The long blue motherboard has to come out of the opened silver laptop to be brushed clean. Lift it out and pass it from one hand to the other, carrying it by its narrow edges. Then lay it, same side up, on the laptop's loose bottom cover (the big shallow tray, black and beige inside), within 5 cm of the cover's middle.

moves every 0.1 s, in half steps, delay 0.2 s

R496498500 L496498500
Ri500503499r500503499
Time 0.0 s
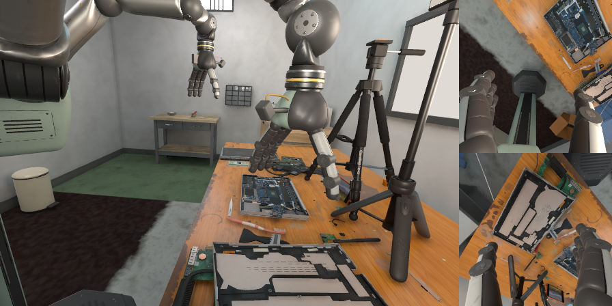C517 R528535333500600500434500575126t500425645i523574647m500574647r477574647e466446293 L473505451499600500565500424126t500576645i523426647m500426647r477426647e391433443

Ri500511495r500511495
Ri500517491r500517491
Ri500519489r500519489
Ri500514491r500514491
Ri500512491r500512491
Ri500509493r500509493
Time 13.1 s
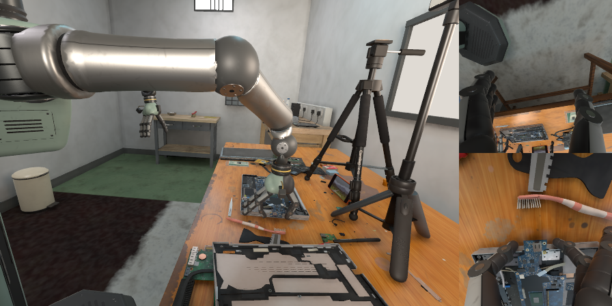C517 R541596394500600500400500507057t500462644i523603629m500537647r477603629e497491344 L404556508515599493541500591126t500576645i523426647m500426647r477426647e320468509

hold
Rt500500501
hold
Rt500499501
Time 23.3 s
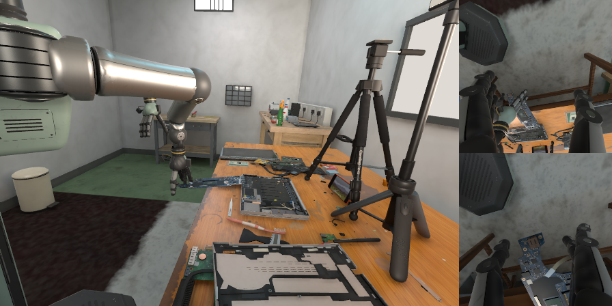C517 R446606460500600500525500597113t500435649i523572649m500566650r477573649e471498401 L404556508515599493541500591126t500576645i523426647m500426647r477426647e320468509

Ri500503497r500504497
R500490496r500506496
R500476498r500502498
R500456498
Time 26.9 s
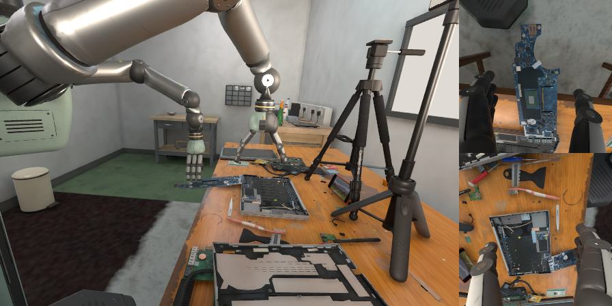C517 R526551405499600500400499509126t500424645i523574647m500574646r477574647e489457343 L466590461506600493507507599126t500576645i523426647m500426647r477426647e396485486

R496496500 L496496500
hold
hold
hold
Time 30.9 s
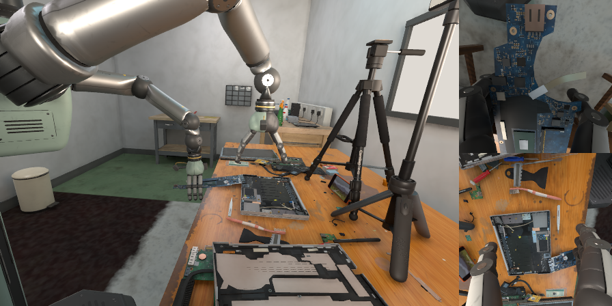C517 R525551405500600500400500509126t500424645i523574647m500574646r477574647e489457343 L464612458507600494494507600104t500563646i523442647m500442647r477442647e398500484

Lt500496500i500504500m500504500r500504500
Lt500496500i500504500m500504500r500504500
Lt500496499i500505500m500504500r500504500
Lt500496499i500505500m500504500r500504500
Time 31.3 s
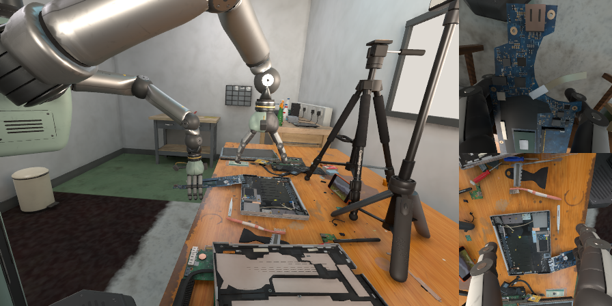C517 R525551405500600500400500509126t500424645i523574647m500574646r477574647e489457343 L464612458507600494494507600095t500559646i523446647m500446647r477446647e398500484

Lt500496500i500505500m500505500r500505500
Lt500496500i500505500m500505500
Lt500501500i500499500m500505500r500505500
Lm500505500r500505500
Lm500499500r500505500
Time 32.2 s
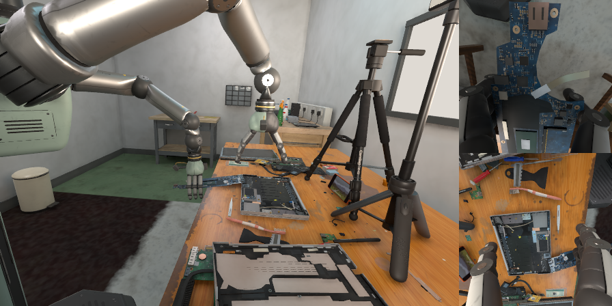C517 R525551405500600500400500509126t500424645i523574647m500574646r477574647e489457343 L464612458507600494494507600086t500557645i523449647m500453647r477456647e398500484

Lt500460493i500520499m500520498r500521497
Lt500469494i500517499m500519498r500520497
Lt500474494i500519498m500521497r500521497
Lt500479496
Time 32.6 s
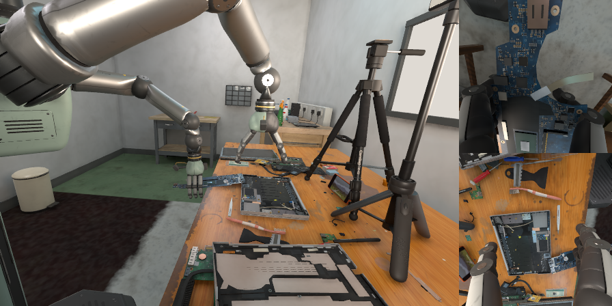C517 R525551405500600500400500509126t500424645i523574647m500574646r477574647e489457343 L464612459507600493494507600056t500534642i523458646m500460645r477462645e398500484

Lt500480497
hold
L498496500
L496486500
L496476500
R494498506500494500500 L496470500
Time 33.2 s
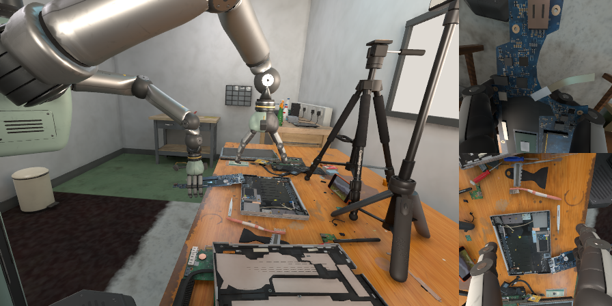C517 R525551405500600500400500509126t500424645i523574647m500574646r477574647e489457343 L464611458507600493494507600052t500533641i523460645m500463644r477464644e398500485

R492500512500488502500 L496466500e500476502
R491500520500480502500e499502518 L494454500498500500500e496468504
R489500526500474502500 L492442498496500502500
R487502530500470502500 L490436498496500502500
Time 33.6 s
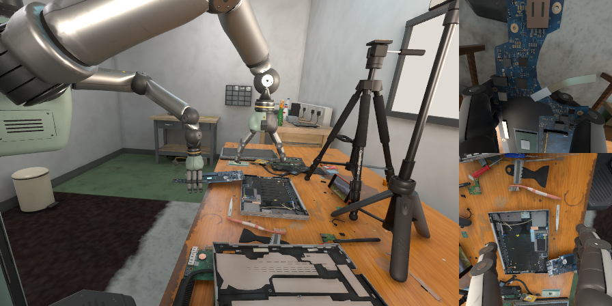C517 R525551407499600500400499500126t500424645i523574647m500574646r477574647e489457345 L463603459507600493494507600052t500533641i523460645m500463644r477464644e397494486

R485502535502468502500e501514534 L490436500496502502500
R483502535502466504500e501516534 L490440502496504502500
R485502535502464504500 L494446502496508500500
R485502535502464502500 L496462506496518498500
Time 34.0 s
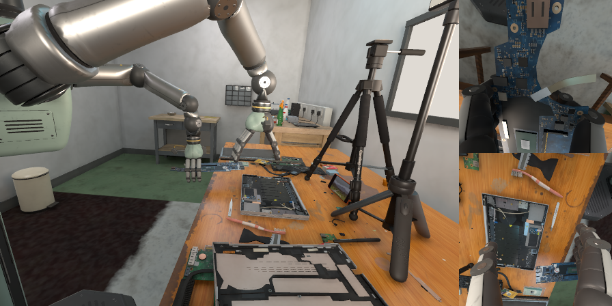C517 R522552415497600501403497476126t500424645i523574647m500574646r477574647e488459351 L462590459505599490495510599052t500533641i523460645m500463644r477464644e394487488

R483502537500466502500 L500478510498526496500
R485500537500466502500e494510544 L502488512500530496500
R485502537502466502500e497516540 L504492512498532494500t500482499
R485504535502466504500e493514540 L504494512498530494500
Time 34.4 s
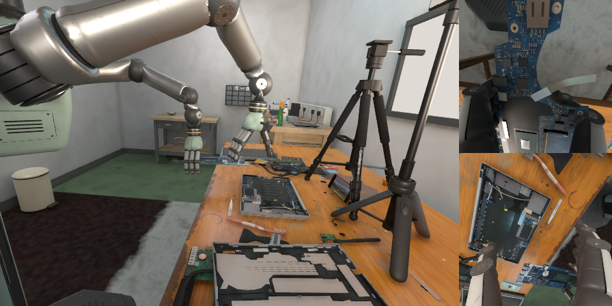C517 R520552423495600500413496451126t500424645i523574647m500574646r477574647e487459359 L462585461505599488513512598052t500533641i523460645m500463644r477464644e393482489

R485502535502464504500 L504494512500530494500
R485502535502466502500 L502494512500530494500
R483500537502466502500 L502492512498532494500
R479504535500468502500 L504492512498530494500
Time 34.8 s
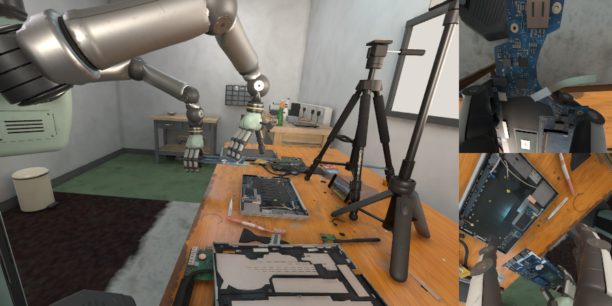C517 R517553430493600500429495430126t500424645i523574647m500574646r477574647e485460367 L464584463505599486536512593054t500534642i523461645m500463644r477464644e392481489

R475506533500470502500e491522540 L504494512500526494500
R463512533502482502500e497524530 L502496508500520496500
R455518532 L500496504498514496500
R459514525
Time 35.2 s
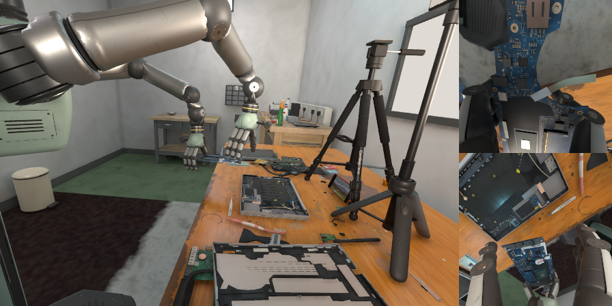C517 R512555438491600499445494417126t500424645i523574647m500574646r477574647e483463374 L465583466505598484554511584054t500534642i523461645m500463644r477464644e392479488

R467510519 L498496500500502498500
R480504509
L498498500500500500500
hold
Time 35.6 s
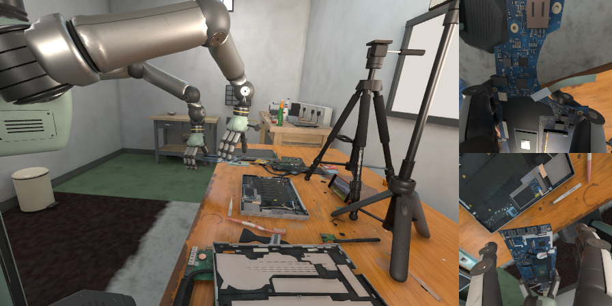C517 R505558443491600499445494417126t500424645i523574647m500574646r477574647e483464376 L465583466506598483557511582054t500534642i523461645m500463644r477464644e392479489

hold
hold
R498498500
R500502504500498498500
R504508510498494496500
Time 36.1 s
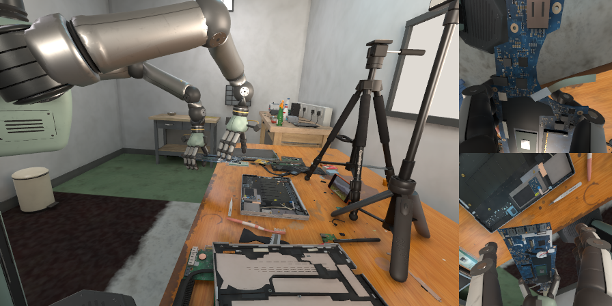C517 R506558443491600499445494417126t500424645i523574647m500574646r477574647e483464376 L465583466505598483557511582054t500534642i523461645m500463644r477464644e392479488

R504516514498494494500
R502526514500494494500
R500534508500496496500
R498536500
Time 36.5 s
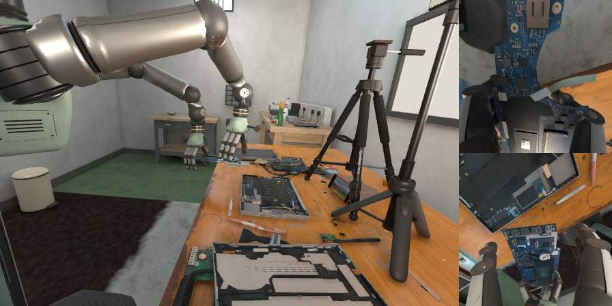C517 R507561445494600498448495415126t500424645i523574647m500574646r477574647e481467381 L465583466505598483556511582054t500534642i523461645m500463644r477464644e392479488

R496536498
R496534498e506536510
R496532498e508538506
R496530496
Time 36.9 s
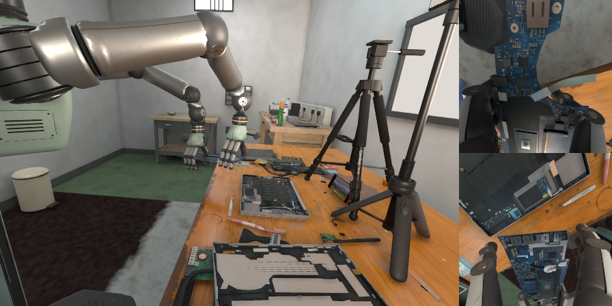C517 R507569446495600498449495414126t500424645i523574647m500574646r477574647e482472382 L465583466505598483556511582054t500534642i523461645m500463644r477464644e392479488

R496520498
R496508498
hold
hold
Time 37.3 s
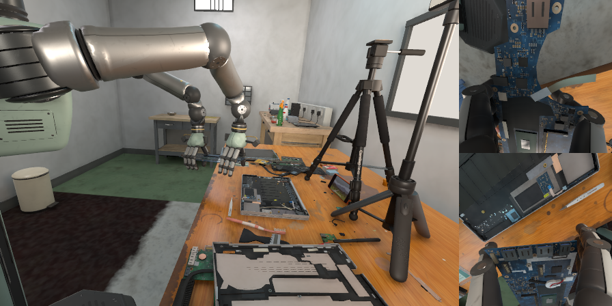C517 R507575446495600498449496414126t500424645i523574647m500574646r477574647e483476382 L465583466505598483556511582054t500534642i523461645m500463644r477464644e392479488

hold
hold
hold
R498496498
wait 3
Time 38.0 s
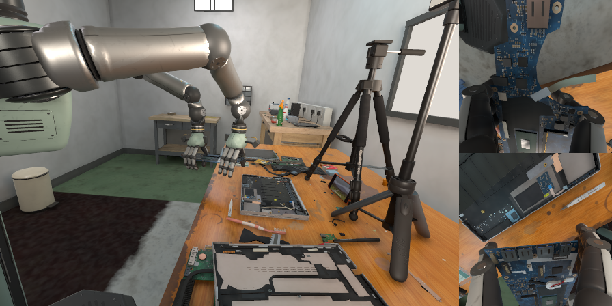C517 R507575446495600498449496414126t500424645i523574647m500574646r477574647e483476382 L465583466505598483557511582054t500534642i523461645m500463644r477464644e392479488

Rt500504500i500497500m500496500r500497500
Rt500505500i500495500m500494500r500495500
hold
Rt500503500i500496500m500495500r500496500
Rt500503500i500496500m500495500r500496500
Rt500503500m500495500r500496500
Rt500503500i500497500m500495500r500496500
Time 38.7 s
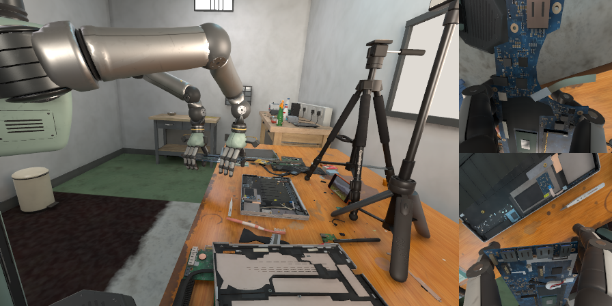C517 R507575446495600498449496414116t500431646i523566647m500565647r477566647e483476382 L465583466505598483556511582054t500534642i523461645m500463644r477464644e392479488

Rt500503500i500497500m500495500r500496500
Rt500503500i500497500m500495500r500496500
Rt500503499i500497499m500495500r500496499
Rt500503499i500497499m500495500r500496499
Rt500503500i500497500m500495500r500496500
Rt500504500i500495500m500495500r500495500
Rt500504500i500495500m500495500r500494500 Li500516498
Rt500505500m500495500
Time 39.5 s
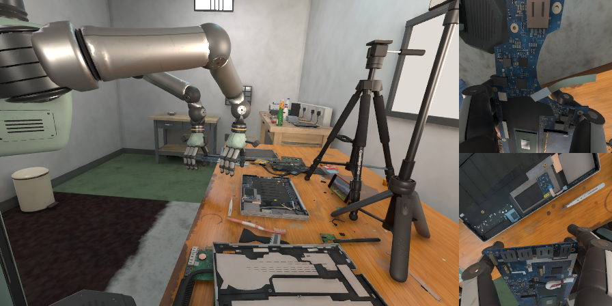C517 R507575446495600498449496414100t500437645i523560647m500555647r477558646e483476382 L465583466505598483556511582054t500534642i523461645m500463644r477464644e392479488

Rt500504500i500495500m500495500r500495500
Rt500504500i500495500m500495500r500494500
Rt500504500i500495500m500495500r500494500
Rt500505500i500495500m500495500r500494500
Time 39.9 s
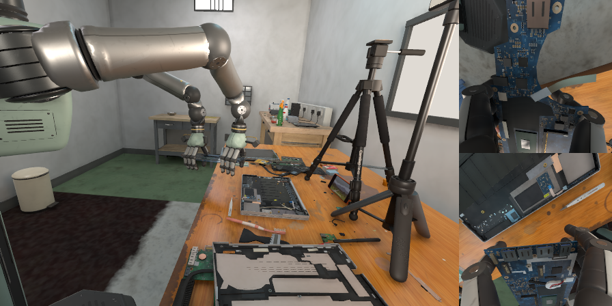C517 R507575446495600498449496414090t500441645i523554647m500549647r477552646e483476382 L465583466505598483556511582054t500534642i523462644m500463644r477464644e392479488

Rt500505500i500495500m500495500r500494500
Rt500505500i500495500m500495500r500494500
Rt500505500i500495500m500501500r500495500
Rt500500499i500495500r500500501
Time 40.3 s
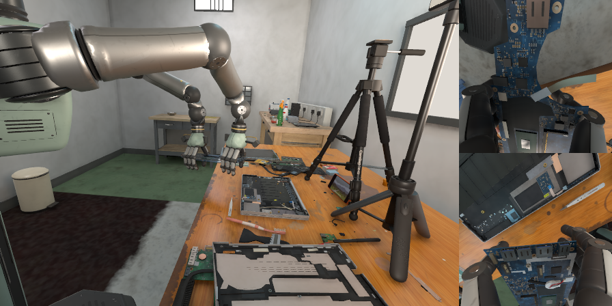C517 R507575446495600498449496414081t500446645i523548647m500544646r477545646e483476382 L465583466505598483556511582054t500534642i523462644m500463644r477464645e392479488

Rt500499500i500495500m500502500r500501500
Ri500495500
Ri500495500
Ri500495500
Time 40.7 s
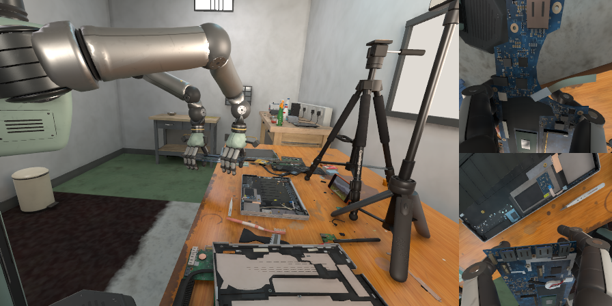C517 R507575446495600498449496414081t500446645i523543647m500545646r477545647e483476382 L465583466505598483556511582054t500534642i523462644m500463644r477464645e392479488

Ri500495500
Ri500495500
Rt500512500i500498500m500496500r500496500
Rt500527498i500492499m500489500r500488500
Rt500539493i500485497m500482498r500482498
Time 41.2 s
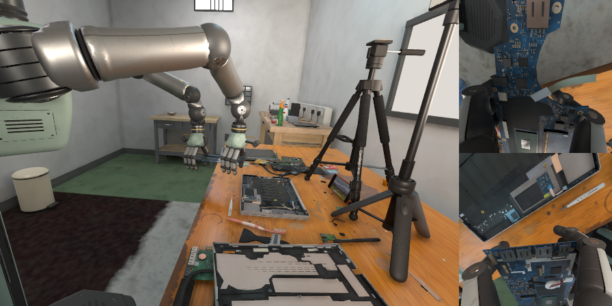C517 R507575446495600498449496414082t500446645i523537647m500545646r477545646e483476382 L465583466505598483556511582054t500534642i523462644m500463644r477464645e392479488

Rt500536492i500481496m500481498r500480498
Rt500533491i500477495m500475496r500474496
Rm500478497r500475496
Rt500522495i500484498
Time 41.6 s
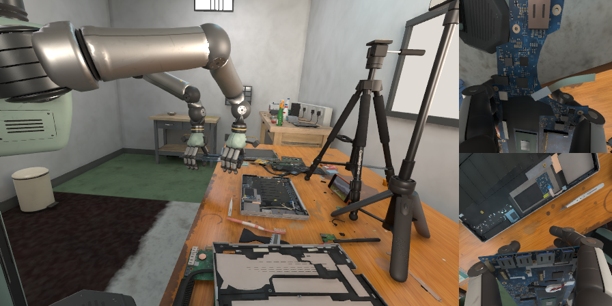C517 R507575445495600497449495414050t500470641i523529644m500537645r477538645e483476382 L465583466506598484556510582054t500534642i523462644m500463644r477464645e392479489

Rt500520497
Lt500490500i500507500m500509500r500509500
Lt500499500i500501500m500501500r500501500
Lt500501500i500499500m500499500r500499500
hold
Li500499500
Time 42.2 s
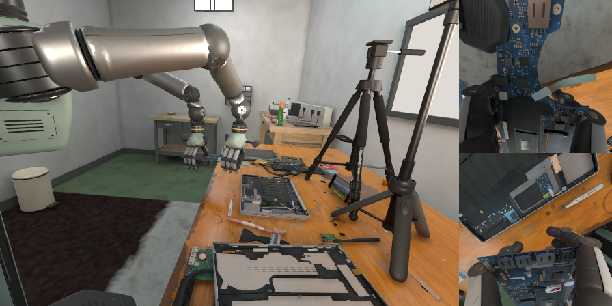C517 R507575445495600497449495414047t500470640i523527644m500535644r477535644e483476383 L465583466506598483556510582058t500538642i523461644m500462645r477463645e392479489

Lt500498500m500500501r500501500
Lt500502500i500496500m500496500r500496500
Lt500509502i500492501m500491501r500491501
Lt500514503i500487502m500487501r500486501
Lt500519503i500486502m500485501r500485501
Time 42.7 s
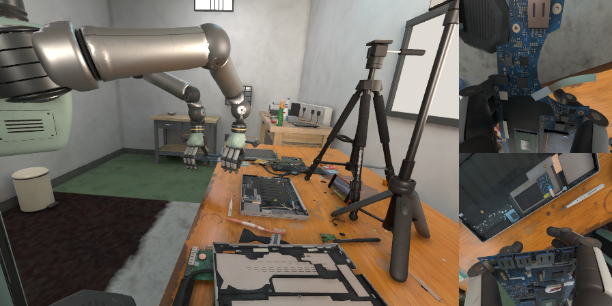C517 R507575445495600497449495414047t500470640i523527644m500535644r477535644e483476382 L465583466506598483556511582067t500542642i523456644m500457645r477458645e392479489

Lt500521501i500489501m500488501r500488501
Lt500522499i500491500m500490500r500490500
Lt500520497i500491500m500491500r500491500
Li500489500m500490500r500490500
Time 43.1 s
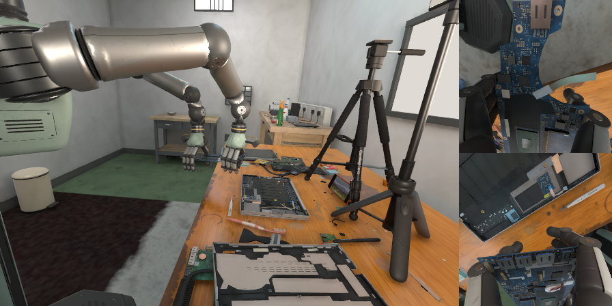C517 R507575446496600498449496414047t500470640i523526644m500534644r477535644e483475382 L465583466506598483557511582105t500564644i523442646m500441647r477442646e392479489

Lt500509498i500491500m500491500r500491500
Lt500504500i500495500m500495500
Lt500499501
Lt500496502
